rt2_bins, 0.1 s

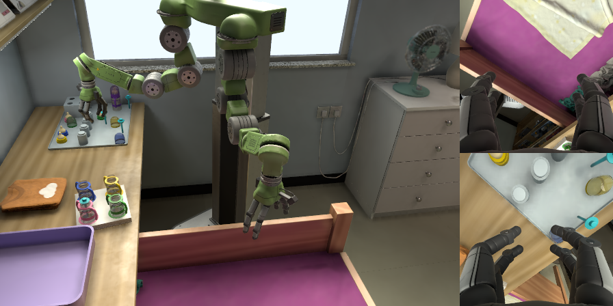R 383 -453 160, 0 1 -100, -96 -28 0, 47, tips 19 -32 146, 18 32 147, -18 31 146, -18 -32 146. L 253 569 194, 0 0 -100, 99 13 0, 126, tips 18 74 147, 18 -74 147, -18 -74 147, -18 74 147. Base. Camera 889 1141 977, -54 -64 -54, -78 63 3

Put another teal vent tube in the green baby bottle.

0 117 111 128 128 128 128 159 128 128 128 128 128 128 128 128 128 128 128 128 128 128 128 128 128 128 0 128 128 128 128 128 128 128 128 128 128 128 128 128 128 128
